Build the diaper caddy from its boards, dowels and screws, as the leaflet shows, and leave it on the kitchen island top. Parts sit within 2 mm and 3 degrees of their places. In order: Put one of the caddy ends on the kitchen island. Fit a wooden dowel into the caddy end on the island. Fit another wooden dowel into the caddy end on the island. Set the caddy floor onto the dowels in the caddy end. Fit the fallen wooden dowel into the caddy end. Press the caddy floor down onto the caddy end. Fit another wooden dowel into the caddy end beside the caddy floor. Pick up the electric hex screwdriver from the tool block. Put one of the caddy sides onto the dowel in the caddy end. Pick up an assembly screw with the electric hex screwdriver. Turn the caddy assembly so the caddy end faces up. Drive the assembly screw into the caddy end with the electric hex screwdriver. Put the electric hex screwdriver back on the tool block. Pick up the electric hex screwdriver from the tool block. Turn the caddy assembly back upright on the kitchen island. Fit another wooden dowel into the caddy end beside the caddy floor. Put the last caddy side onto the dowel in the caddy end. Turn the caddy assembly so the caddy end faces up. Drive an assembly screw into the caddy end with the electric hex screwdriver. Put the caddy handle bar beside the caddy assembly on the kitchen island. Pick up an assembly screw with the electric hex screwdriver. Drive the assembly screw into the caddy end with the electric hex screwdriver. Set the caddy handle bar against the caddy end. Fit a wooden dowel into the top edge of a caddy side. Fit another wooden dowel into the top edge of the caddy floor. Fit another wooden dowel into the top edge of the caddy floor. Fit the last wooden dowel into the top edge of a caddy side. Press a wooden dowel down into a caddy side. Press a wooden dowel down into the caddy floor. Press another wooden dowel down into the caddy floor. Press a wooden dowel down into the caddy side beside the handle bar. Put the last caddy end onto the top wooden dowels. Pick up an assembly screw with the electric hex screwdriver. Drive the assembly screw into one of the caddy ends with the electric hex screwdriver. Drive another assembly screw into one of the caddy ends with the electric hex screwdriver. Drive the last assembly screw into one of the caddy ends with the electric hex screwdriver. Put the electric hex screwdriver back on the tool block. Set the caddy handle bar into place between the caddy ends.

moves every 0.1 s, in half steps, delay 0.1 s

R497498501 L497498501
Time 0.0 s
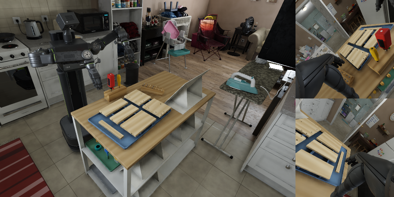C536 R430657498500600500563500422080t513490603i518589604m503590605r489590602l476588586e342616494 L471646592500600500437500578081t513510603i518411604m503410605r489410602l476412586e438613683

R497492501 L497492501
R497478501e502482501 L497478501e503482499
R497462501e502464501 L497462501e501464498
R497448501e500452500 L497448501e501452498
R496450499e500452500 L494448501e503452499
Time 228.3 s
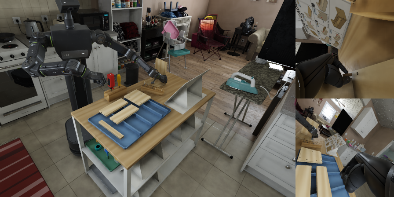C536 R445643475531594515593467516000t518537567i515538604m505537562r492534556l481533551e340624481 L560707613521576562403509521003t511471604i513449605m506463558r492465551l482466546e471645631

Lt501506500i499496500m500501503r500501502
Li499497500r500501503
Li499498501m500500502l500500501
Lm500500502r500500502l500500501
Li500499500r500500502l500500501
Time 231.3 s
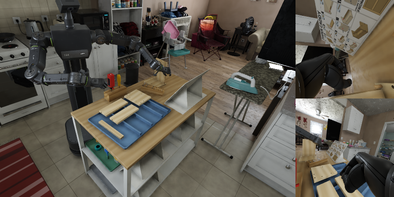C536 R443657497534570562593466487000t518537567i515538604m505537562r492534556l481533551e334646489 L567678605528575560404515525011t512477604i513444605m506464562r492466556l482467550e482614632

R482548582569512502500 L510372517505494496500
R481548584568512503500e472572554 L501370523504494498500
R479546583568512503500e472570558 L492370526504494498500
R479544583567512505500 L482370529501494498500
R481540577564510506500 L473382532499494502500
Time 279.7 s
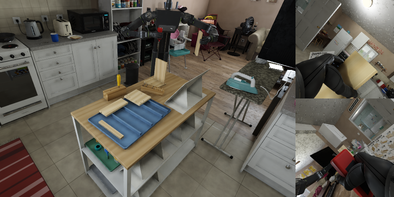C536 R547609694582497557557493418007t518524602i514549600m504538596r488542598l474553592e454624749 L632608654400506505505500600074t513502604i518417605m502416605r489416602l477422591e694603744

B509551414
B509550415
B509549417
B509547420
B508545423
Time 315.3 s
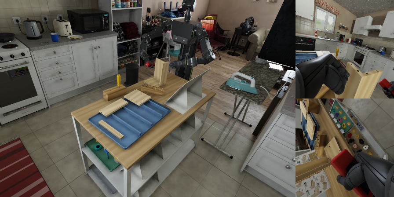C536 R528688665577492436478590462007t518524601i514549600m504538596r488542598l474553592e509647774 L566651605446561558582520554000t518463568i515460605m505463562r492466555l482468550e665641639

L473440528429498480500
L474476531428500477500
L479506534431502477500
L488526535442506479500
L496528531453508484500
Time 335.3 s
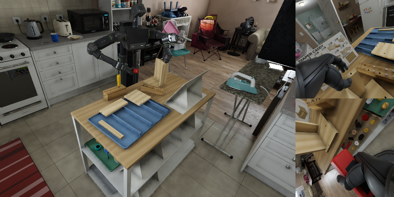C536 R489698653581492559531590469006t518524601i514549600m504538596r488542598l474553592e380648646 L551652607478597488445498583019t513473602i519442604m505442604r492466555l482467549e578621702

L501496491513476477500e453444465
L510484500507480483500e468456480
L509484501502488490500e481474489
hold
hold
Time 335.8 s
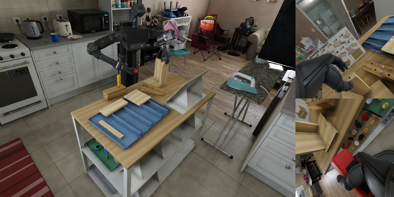C536 R489698653581492559531590469006t518524601i514549600m504538596r488542598l474553592e380647646 L552651606491599492434500575036t512485605i519437605m505436605r492466555l482467550e572612697

hold
hold
hold
hold
L502500504
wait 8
L499508502
L497518501e497500501
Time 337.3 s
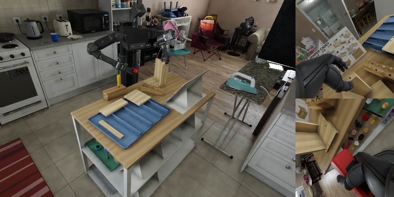C536 R489698653581492559531590469006t518524601i514549600m504538596r488542598l474553592e380647646 L552652606491599492434500575036t512485605i519437605m505436605r492466555l482467550e572613697

L497534501497500501500e497498498
L497542501
L496542502
L496536502
L497526501500500500500
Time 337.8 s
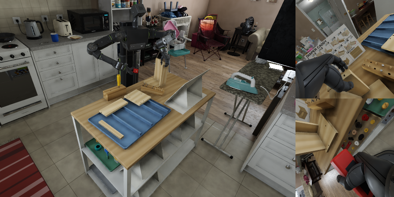C536 R489698653581492559531590469006t518524601i514549600m504538596r488542598l474553592e380648646 L552660605491599491434501575036t512485605i519437605m505436605r492466555l482467550e572614697

L499518502
hold
hold
hold
Lt500494500i500505500m500505500
hold
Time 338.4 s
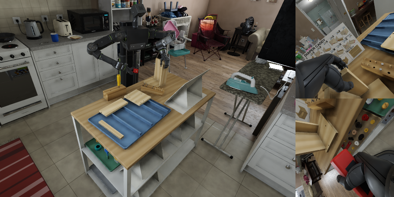C536 R489698653581492559531590469006t518524601i514549600m504538596r488542598l474553592e380648646 L551662605491599491434500575036t512485605i519437605m505436605r492466555l482467550e571615697

Lt500494500i500505500m500505500
Lt500495500i500506500m500505500
Lt500495500i500505500m500505500
Li500506500m500505500
Lt500496500i500506500m500505500
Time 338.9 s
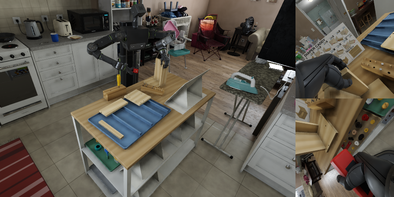C536 R489698653581492559531590469006t518524601i514549600m504538596r488542598l474553592e380648646 L551662605491599492434500575019t513476605i520446606m505445605r492466555l482467550e571615697

Lt500495500i500506500m500505500
Lt500499500i500506500m500505500
Li500501500m500505500
Lt501490497i499506498m500504498
Lt503471488i497514494m499511494r500500498l501500498
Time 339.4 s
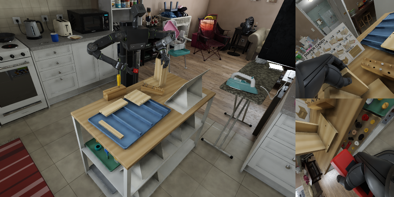C536 R489698653581492559531590469006t518524601i514549600m504538596r488542598l474553592e380648646 L551662605491599491434500575011t513474605i520451606m506451606r492466555l482467550e571615697

Lt506458475i496522489m498519488
Lt507455470i495525487m498521487r500500498
L506498509498500503500i496525486r500500498l500500498
L516494519492500509500m498521487r500500498
L532490532486500517500t507457471r500500498l500500498
L549488546480500522500r500500498l501500498
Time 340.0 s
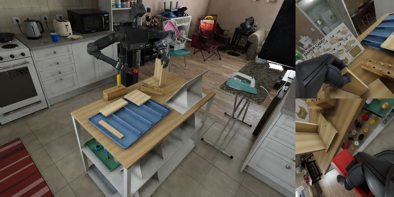C536 R489698653581492559532590469006t518524601i514549600m504538596r488542598l474553592e380648646 L552662606488599489434501575009t513472604i520451606m505451605r492466552l482467547e575616700

L559488555475500529500e576518587
L566492560474500531500r500500498l500499498e575524598
L566498560473500532500e569532604
L566502560473500532500e559536601
L564508559473500532500r500499498l500499498
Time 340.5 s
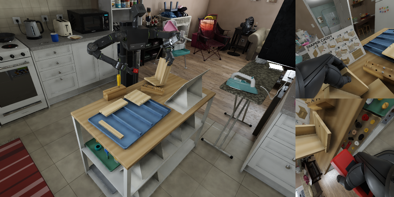C536 R489698654581492559531590469006t518524601i514549600m504538596r488542598l474553592e380648646 L564660616469591472434501575008t513472604i520451606m505451605r492466549l482466544e591621720

L564512559473500532500
L564518559473500532500
L562524558473500532500
L561528557471500531500t507457471r499499500
L557534554471500531500
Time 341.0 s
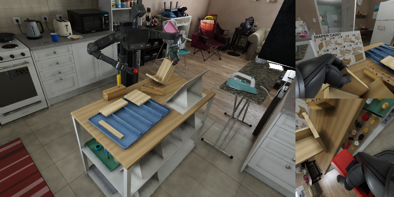C536 R489698654581492559531590469006t518524601i514549600m504538596r488542598l474553592e379648646 L577663628449574455434500575008t513472604i520451606m505451605r492465547l482465543e598631741

L556538553473500532500
L552542551473500532500
L552546548474500531500
L549550546472500529500
L548554543472500529500
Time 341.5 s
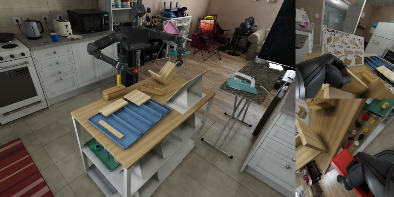C536 R489698654581492559531590469006t518524601i514549600m504538596r488542598l474553592e380648646 L588670638435550443434499575008t512472604i520451606m505451605r491465547l482465543e598641756

L545558541471498531500
L543562540471498531500
L540564537471498531500e439634511
L537568535471500531500e427632496
L535572534470500533500e418626477
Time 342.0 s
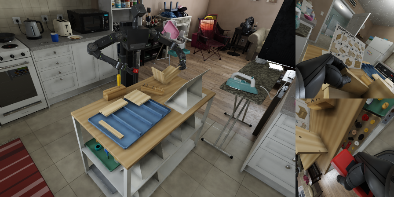C536 R489698654581492559531590469006t518525601i514549600m504538596r488542598l474553592e379648646 L597682645427522436434500575009t512472604i520451606m505451605r491465547l482465543e588667761

L530572530471498531500e422606465
L523564526473498528500e430584457
L515554520480498522500e444562454
L510542514483500517500
L505532511488500514500
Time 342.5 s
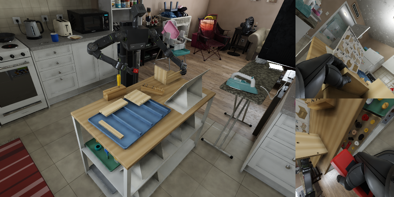C536 R489698654581492559531590469006t518525601i514549600m504538596r488542598l474553592e380648646 L603695651425495434433500575008t512472604i520451606m505451605r491465547l482465543e575685753

L503520507490500510500
L501512506e486512478
Le490508486
hold
hold
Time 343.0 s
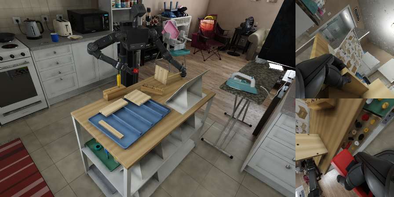C536 R489698654581492559531590469006t518525601i514549600m504538596r488542598l474553592e380648646 L604699652426488434433500575008t512472604i520451606m505451605r491465547l482465543e572687750

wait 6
L499498502
hold
hold
hold
Lt504469485i497517492m499515492
Lt501492498i499504499m500504499
Lt500501500i500499500m499499500
Lt499501500i500498500m497498500
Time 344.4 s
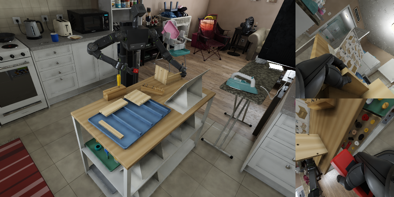C536 R489698654581492559531590469006t518525601i514549600m504538596r488542598l474553592e380648646 L604699652426488434433499575011t513474605i519450606m506450606r491465547l482465543e572687750

Lt500501499m499498499
Lt500501500i500498500m500498500
Lt500506500i500493500m500493500r500500501l500500501
Lt500511500i500488499m500488500r500501504l501502502
Lt500514500i500485499m500485500r500501503l500502504
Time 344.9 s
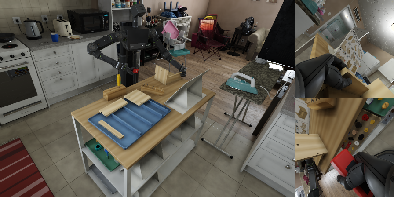C536 R489698654581492559531590469006t518525601i514549600m504538596r488542598l474553592e380648646 L604699652426488434434500575024t512480605i519443606m505443605r491465549l482465544e572687750

Lt501510500m500490500r500501505l500501503
Lr500501504l500500502
Lr500501504l500499503
Lr500500502
Lr500500502l500500501
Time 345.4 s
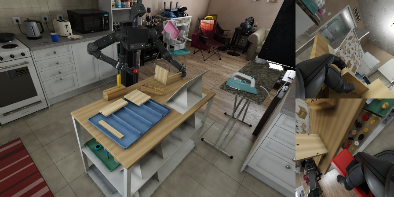C536 R489698654581492559531590469006t518525601i514549600m504538596r488542598l474553592e380648646 L604699652426488434433500575045t513490605i520432605m505433605r491466554l482466549e572687750

L502500504r500500502l500500501
L513502514t500499500
L528504527
L547506545
L556508553
L551506550r500500499l501501500
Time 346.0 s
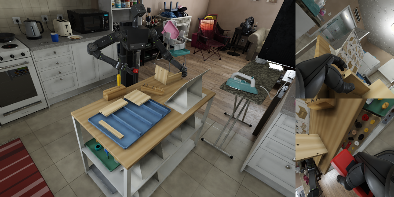C536 R489698654581492559531590469006t518525601i514549600m504538596r488542598l474553592e380648646 L610700656426488434433500575044t513489605i520432605m505433605r491467556l481466549e574685749

L537504535
L520502521
Ll500500501
Ll500500501
hold
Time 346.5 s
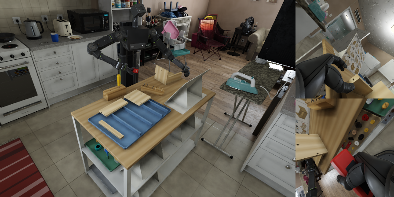C536 R489698654581492559531590469006t518525601i514549600m504538596r488542598l474553592e380648646 L616701662426488434434500575044t513489605i520432605m505433605r491467555l482467550e576683748

L499498502
hold
hold
hold
L497498501
hold
hold
L499498502
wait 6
R500498500 L497498501499502497500
R503494495496500499500 L488494492500504486500
R507488486492502497500 L480488484502508470500
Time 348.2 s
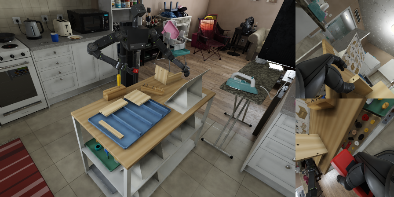C536 R489698653581492559531590469006t518525601i514549600m504538596r488542598l474553592e380648646 L615701661425489435434501575044t513489605i520432605m505433605r491467555l482467550e576683748

R513480475487502494500 L481472482503512451500
R517474468484502491500 L487458486502512433500
R521470463481502489500 L499442497501510425500e531468526
R521470463479504488500 L509430508497510420500
R521470463479504488500 L510420514497510420500
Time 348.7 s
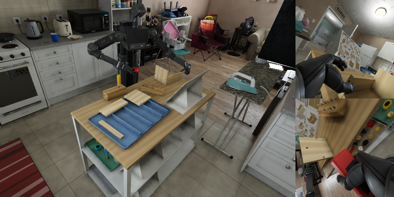C536 R493693646581494558537583458006t518525601i514549600m504538596r488542598l474553592e381648645 L614693659424526440447528580044t513489605i520432605m505433605r491467555l482467550e581678752

R521470463481504489500 L506416516495512419500
R522470462481504489500 L493414514494514421500
R520470460481504489500 L479416512493520422500
R520470460480504491500 L461424504492524424500
R520470460480502491500 L443432497494530425500
